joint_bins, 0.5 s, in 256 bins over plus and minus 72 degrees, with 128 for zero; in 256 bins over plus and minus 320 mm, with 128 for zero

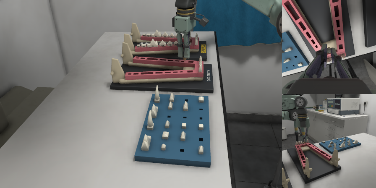R joints 69 99 -74 124 -73 98 -101, 605 -38 117, 0 0 -100, -38 -93 0, 11. Torso joints 618. Camera 599 960 538, 16 -84 -52, -99 -15 -7

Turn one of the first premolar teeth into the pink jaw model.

136 125 125 125 124 128 99 16 128
